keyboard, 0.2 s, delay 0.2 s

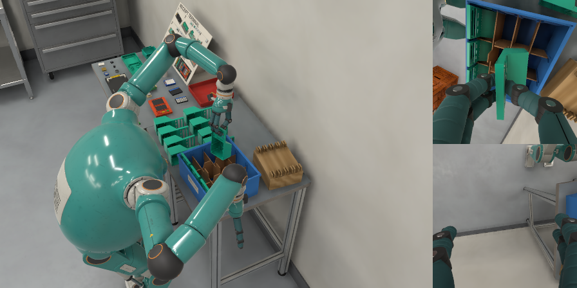R 52 1158 818, -1 100 0, -34 0 94, 126, tips 0 -75 146, 12 74 147, -12 74 147. L 18 1155 1256, -10 96 -25, 76 23 61, 0, tips 0 5 145, 12 -7 146, -12 -6 146. Base. Camera 2201, 0 70 72, 100 0 0

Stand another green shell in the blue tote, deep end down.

L> a7 f2 s9 k1 e3 j1 thumb 0 3 2 index 0 -1 0
